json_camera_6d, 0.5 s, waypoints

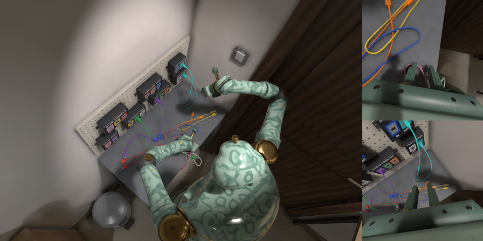R 135 -164 1170, -33 -1 94, 87 -39 30, 23. L 73 142 1370, 24 7 97, 75 62 -23, 30. Base. Camera 2103, 11 -45 -89
{"right": {"position": [0.135, -0.164, 1.170], "rotation": [-0.365, -0.921, -0.140, 0.870, -0.390, 0.302], "gripper": 0.023}, "left": {"position": [0.073, 0.142, 1.370], "rotation": [0.613, -0.785, -0.093, 0.753, 0.615, -0.234], "gripper": 0.030}, "base": [0.000, 0.000, 0.000]}

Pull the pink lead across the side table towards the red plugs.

{"right": {"position": [0.135, -0.164, 1.170], "rotation": [-0.365, -0.921, -0.140, 0.870, -0.390, 0.302], "gripper": 0.023}, "left": {"position": [0.078, 0.124, 1.334], "rotation": [0.614, -0.784, -0.090, 0.753, 0.616, -0.233], "gripper": 0.030}, "base": [0.000, 0.000, 0.000]}
